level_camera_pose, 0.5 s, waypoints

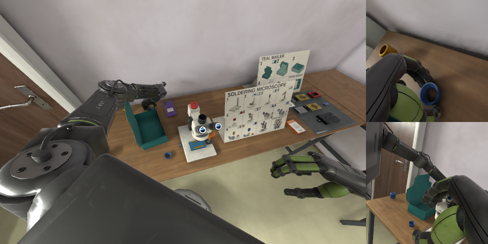R 250 331 61, -71 70 -4, -57 -54 61, 46, tips 15 16 124, 24 77 126, 7 77 125, -10 40 66, -21 39 59. L -229 646 597, 0 100 1, 96 0 -27, 40, tips 15 -18 124, 24 -73 125, 7 -73 125, -10 -40 66, -21 -39 59. Base. Head 26 53. Camera 664, 0 80 60, 100 0 0
R562583265429570496443446561046t500500500i500500500m500500500r500500500l500500500 L443662399500600501596500473040t500500500i500500500m500500500r500500500l500500500 B500500500 E500500

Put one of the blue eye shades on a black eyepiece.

Ri500501500m500501500 L443661399500600501596500473018t501494500i500505500m500507500 E499500
